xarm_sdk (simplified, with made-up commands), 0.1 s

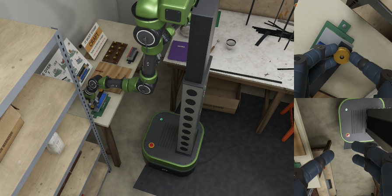R 195 -77 1051, 0 0 -100, -100 -1 0, 27, tips 0 -22 146, 12 21 147, -12 22 146. L 506 265 873, -1 0 -100, 86 51 0, 16, tips 0 17 145, 12 -16 146, -12 -16 146. Base. Camera -238 1089 2369, 23 -54 -81, -94 -34 -4
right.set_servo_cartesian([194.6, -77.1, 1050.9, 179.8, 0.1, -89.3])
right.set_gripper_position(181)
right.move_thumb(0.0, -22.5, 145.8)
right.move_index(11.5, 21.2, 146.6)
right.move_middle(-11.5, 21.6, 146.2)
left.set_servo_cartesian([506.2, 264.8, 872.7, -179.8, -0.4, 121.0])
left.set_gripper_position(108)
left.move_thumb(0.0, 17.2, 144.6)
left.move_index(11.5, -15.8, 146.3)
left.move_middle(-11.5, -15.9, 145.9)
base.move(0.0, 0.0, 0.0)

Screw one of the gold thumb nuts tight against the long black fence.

right.set_servo_cartesian([194.6, -77.0, 1050.9, 179.8, 0.1, -89.3])
right.move_thumb(0.0, -21.9, 145.2)
right.move_index(11.5, 20.8, 146.8)
right.move_middle(-11.5, 22.0, 146.3)
left.set_servo_cartesian([506.1, 264.8, 874.7, -179.9, 0.1, 122.0])
left.set_gripper_position(10)
left.move_thumb(0.0, 7.1, 140.6)
left.move_index(11.5, -6.9, 143.4)
left.move_middle(-11.5, -8.0, 143.9)
base.move(0.0, 0.1, 0.0)
